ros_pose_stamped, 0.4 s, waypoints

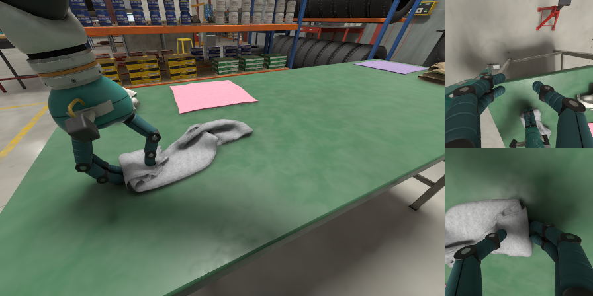R 440 94 840, 3 -11 -99, -27 96 -11, 39, tips 0 -29 145, 12 27 147, -12 27 147. L 379 341 1001, 0 0 -100, 100 -3 0, 45, tips 0 32 145, 12 -30 146, -12 -31 146. Base. Head -11 37. Camera 193 -17 1045, 78 -16 -60, -20 -98 0
right_pose: {position: {x: 0.4396, y: 0.0936, z: 0.8401}, orientation: {x: -0.137, y: 0.989, z: -0.057, w: 0.007}}
right_gripper: {position: 0.0389}
right_thumb: {thumb_x: 0.0000, thumb_y: -0.0291, thumb_z: 0.1454}
right_index: {index_x: 0.0115, index_y: 0.0269, index_z: 0.1470}
right_middle: {middle_x: -0.0115, middle_y: 0.0270, middle_z: 0.1469}
left_pose: {position: {x: 0.3790, y: 0.3410, z: 1.0005}, orientation: {x: -0.716, y: -0.698, z: -0.001, w: 0.000}}
left_gripper: {position: 0.0453}
left_thumb: {thumb_x: 0.0000, thumb_y: 0.0318, thumb_z: 0.1454}
left_index: {index_x: 0.0115, index_y: -0.0304, index_z: 0.1463}
left_middle: {middle_x: -0.0115, middle_y: -0.0309, middle_z: 0.1463}
base: {forward: 0.0000, left: 0.0000, turn_left: 0.000}
head: {pan: -0.201, tilt: 0.648}

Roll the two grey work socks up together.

right_pose: {position: {x: 0.4411, y: 0.0885, z: 0.8400}, orientation: {x: -0.133, y: 0.989, z: -0.068, w: 0.007}}
right_gripper: {position: 0.0243}
right_thumb: {thumb_x: 0.0000, thumb_y: -0.0218, thumb_z: 0.1453}
right_index: {index_x: 0.0115, index_y: 0.0184, index_z: 0.1470}
right_middle: {middle_x: -0.0115, middle_y: 0.0185, middle_z: 0.1469}
left_pose: {position: {x: 0.3793, y: 0.3410, z: 1.0008}, orientation: {x: -0.716, y: -0.698, z: -0.001, w: 0.000}}
left_gripper: {position: 0.0454}
left_thumb: {thumb_x: 0.0000, thumb_y: 0.0323, thumb_z: 0.1454}
left_index: {index_x: 0.0115, index_y: -0.0304, index_z: 0.1462}
left_middle: {middle_x: -0.0115, middle_y: -0.0309, middle_z: 0.1464}
base: {forward: 0.0000, left: -0.0001, turn_left: 0.000}
head: {pan: -0.202, tilt: 0.646}
